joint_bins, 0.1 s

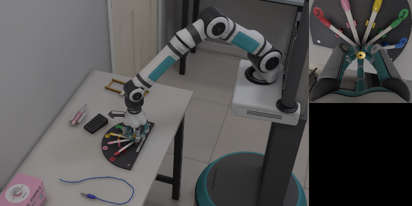R joints -36 44 87 0 49 169, 548 357 852, 0 0 -100, -68 -74 0, 19, tips 0 -17 146, 17 -5 147, 11 14 147, -10 14 147, -17 -6 147. Torso joints 648. Base. Camera 118 1764 2300, 18 -74 -65, -97 -24 0

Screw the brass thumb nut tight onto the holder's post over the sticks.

128 128 128 128 128 125 9 128 124 130 134 127 131 131 132 130 125 132 130 123 126 131 128 128 128 128
